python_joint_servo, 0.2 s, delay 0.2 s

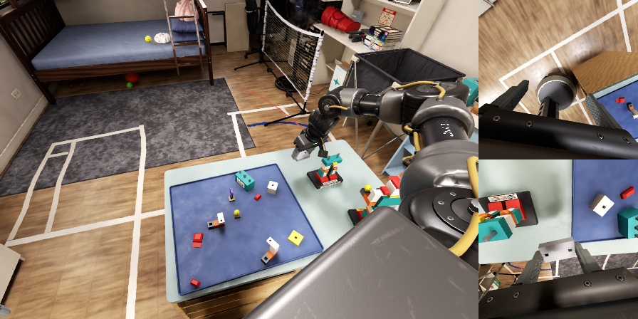R joints 73 70 -96 76 -53 -5 106, 510 -615 149, 26 -5 -97, 17 99 0, 61. L joints 117 48 -126 133 -67 3 -162, 399 320 299, 0 -1 -100, 48 -88 1, 110. Torso joints 801. Base. Camera 118 -45 778, 58 -39 -72, -56 -83 0
right.servo_j([1.275, 1.217, -1.680, 1.334, -0.919, -0.086, 1.852])
right.gripper.move(0.061)
left.servo_j([2.040, 0.840, -2.195, 2.313, -1.166, 0.057, -2.830])
left.gripper.move(0.110)
torso.move(0.801)
base.move(0.000, 0.000, 0.000)

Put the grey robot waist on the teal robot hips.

right.servo_j([1.364, 1.415, -1.623, 1.346, -1.057, -0.019, 1.745])
right.gripper.move(0.051)
left.servo_j([2.040, 0.840, -2.195, 2.311, -1.166, 0.058, -2.831])
